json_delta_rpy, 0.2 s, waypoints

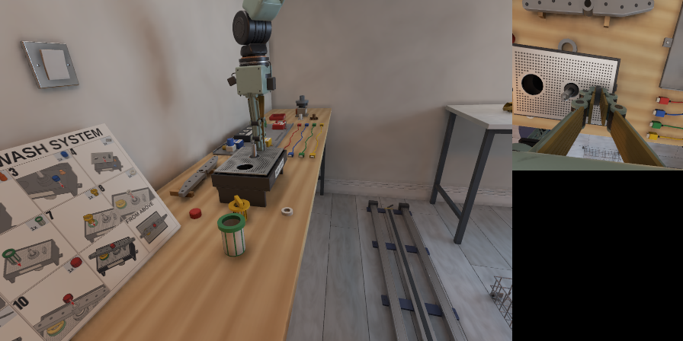R 678 -459 923, 0 1 -100, 0 -100 -1, 11. Base. Camera 426 307 1162, 31 -87 -39, -95 -30 -7

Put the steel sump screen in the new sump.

{"arm": {"position": {"x": 0.0, "y": 1.0, "z": -8.1}, "rotation": {"roll": 0.1, "pitch": 0.0, "yaw": 0.0}, "grip": 0.00}, "base": {"forward": 0.0, "left": -0.1, "turn_left": 0.0}}
